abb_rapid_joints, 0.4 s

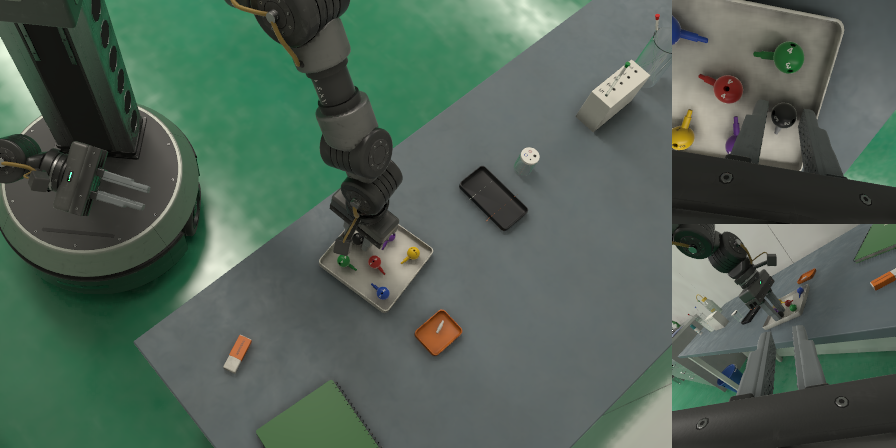R joints 52 -6 -86 91 -3 -18 -103, 407 324 140, 17 98 -11, 89 -20 -41, 18. L joints -53 129 -21 84 -10 28 -96, 391 690 24, 0 0 -100, -60 -80 0, 30. Torso joints 739. Camera 928 605 1246, -42 3 -91, -7 100 7
T_ROB_R: MoveAbsJ [52.2,-5.9,-86.3,90.9,-2.5,-18.5,-103.3], vmax, fine, tool0;
T_ROB_R: g_MoveTo 17.8;
T_ROB_L: MoveAbsJ [-52.9,128.6,-21.3,83.8,-9.8,28.2,-95.5], vmax, fine, tool0;
T_ROB_L: g_MoveTo 30.0;
Set_torso [738.7];

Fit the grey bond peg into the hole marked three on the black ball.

T_ROB_R: MoveAbsJ [52.2,-5.9,-86.3,90.8,-2.5,-18.4,-103.3], vmax, fine, tool0;
T_ROB_L: MoveAbsJ [-53.3,128.4,-21.1,83.6,-9.8,28.1,-95.5], vmax, fine, tool0;
T_ROB_L: g_MoveTo 0.0;
